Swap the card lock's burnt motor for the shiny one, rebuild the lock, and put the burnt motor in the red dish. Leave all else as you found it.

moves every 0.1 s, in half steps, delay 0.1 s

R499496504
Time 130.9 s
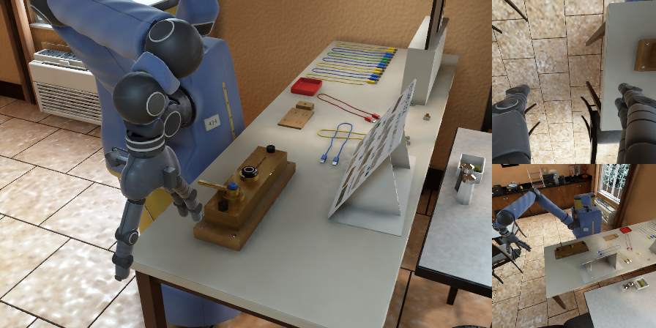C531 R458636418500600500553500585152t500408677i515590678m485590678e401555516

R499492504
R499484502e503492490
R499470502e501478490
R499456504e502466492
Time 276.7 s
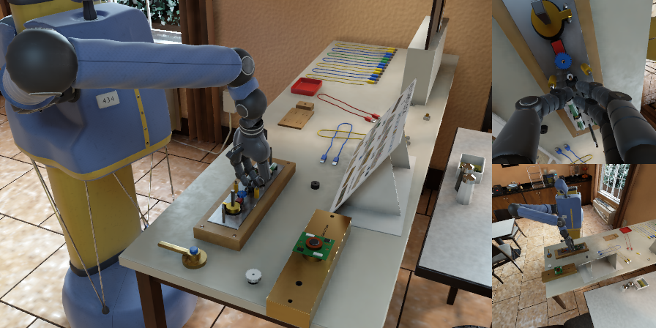C531 R501683533501597523434483573001t500487676i515512678m485509677e407571461

Ri500496499
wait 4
Rt500502499m500499499
R501498502
Ri500496499
R499498502
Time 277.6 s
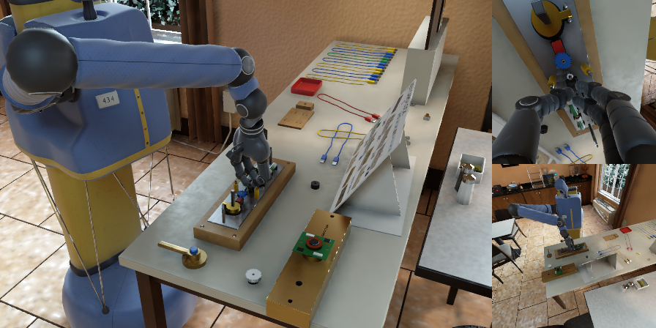C531 R501683533501597524434483573000t500488675i515512678m485507677e407571461

Ri500495498
R499496502
hold
hold
hold
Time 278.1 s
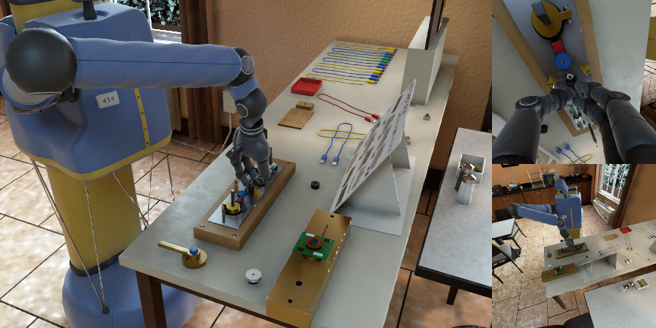C531 R501683533501597524434483573000t500488675i515511678m485507677e407571461

hold
R501494502
R501490502
R499484502
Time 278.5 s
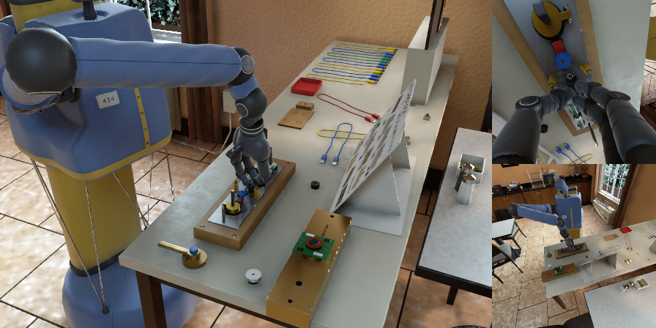C531 R501683533501597524434483573000t500488675i515511678m485507677e407571461

R499482502
R499486504
Ri500497499
hold
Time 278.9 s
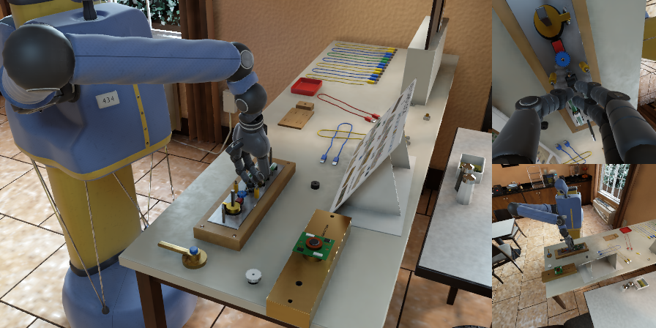C531 R500680534501597524434483573000t500488675i515510678m485507677e406569462

hold
R501482502
R504466501
R517458499498500501500
R535462496e520474525
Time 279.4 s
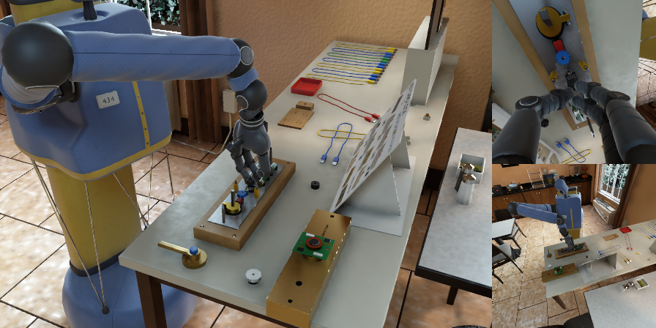C531 R501677533501597523434483573000t500488675i515510678m485507677e405568462

R567476491e544484534
R593490484499500502500e566496543
R604500481497500503500
R601504483
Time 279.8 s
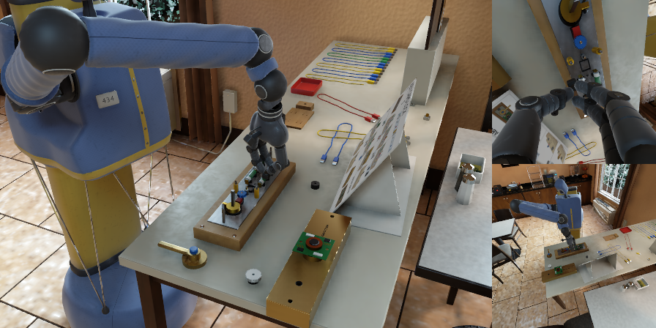C531 R514671531500597523434483573000t500488675i515510678m485507677e414564470

R590526486498500501500
R572554489498500501500
R542572494
R515574498
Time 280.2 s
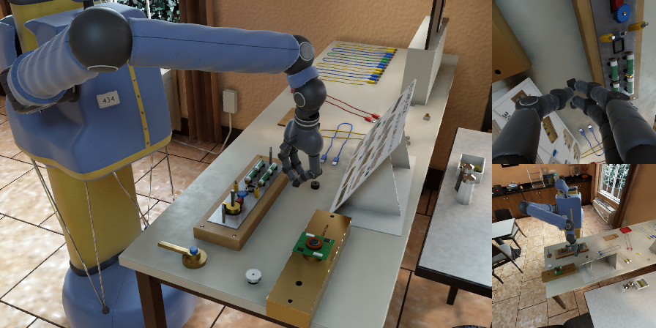C531 R533677527497597522434481573000t500488675i515510678m485507677e431568480

R499558502e514532494
R497536503498500499500e509520497
R499520504e507516498
R499514502
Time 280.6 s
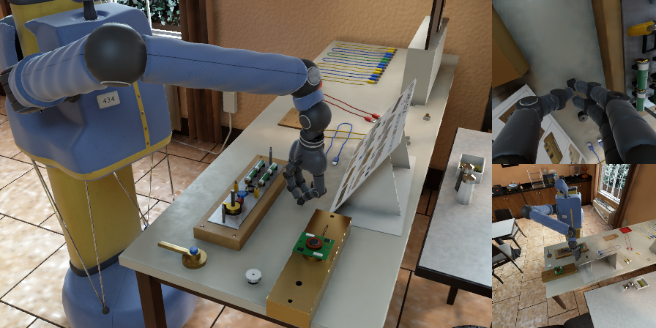C531 R535690526497598521434482573000t500488675i515510678m485507677e435575479

R499508502
hold
hold
hold
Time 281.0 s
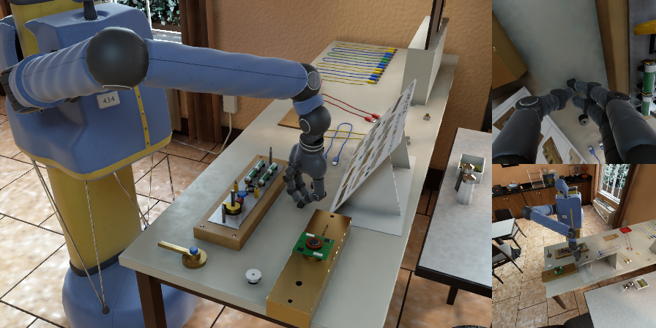C531 R535693526497598521434482573000t500488675i515510678m485507677e435576479

Rt500501500i500499499
Rt500501500i500499500
Rt500498500i500502500m500502500
Rt500497500i500503500m500503500
Rt500495500i500504500m500505500
Rt500496500i500505500m500506500
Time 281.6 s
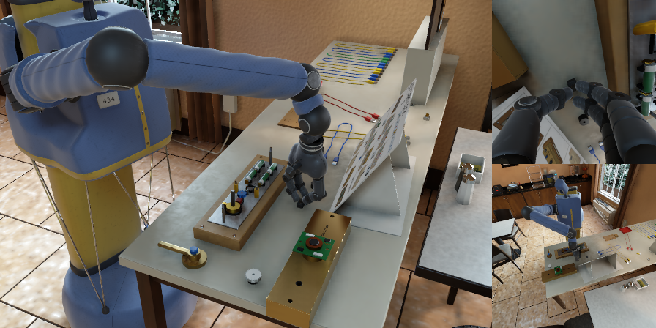C531 R535693526497598521434482573002t500486676i515512678m485509676e435576479

Ri500504500m500506501
Rt500498501i500503500m500505501
R499488502t500498501
R499470502m500502501
